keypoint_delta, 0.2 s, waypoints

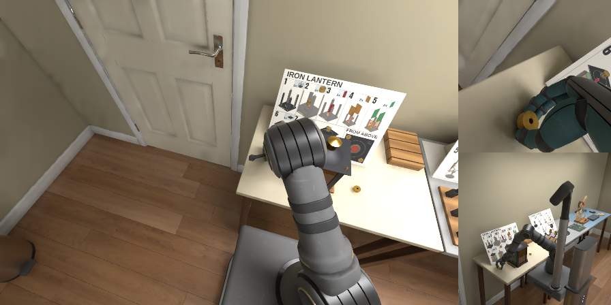R 154 733 476, 0 100 0, 12 0 99, 20, tips 13 24 104, 20 56 105, 6 56 105. Base. Head 16 56. Camera 747, 0 83 56, 100 0 0

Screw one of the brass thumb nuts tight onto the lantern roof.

R500500500502500516498500484t503526489i498487496m499489495 B500500500 E500500
